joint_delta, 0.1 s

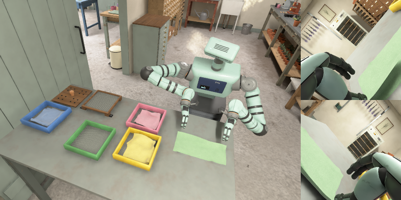R joints 107 68 -90 141 57 -100 133, 523 -119 73, 41 1 -91, 91 11 40, 43, tips 13 12 104, 18 67 105, 3 67 105. L joints 53 35 -26 137 53 -125 90, 533 123 73, 41 -1 -91, -91 10 -40, 42, tips 12 -12 105, 18 -67 105, 3 -67 105. Torso joints 113. Base. Camera 1296 -103 858, -74 -23 -63, -33 94 4

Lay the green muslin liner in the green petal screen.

R512519510482489615371509t500495501i500504500m500504501 L530531514463556577412510t501505500i500495500m500495500 B500500500
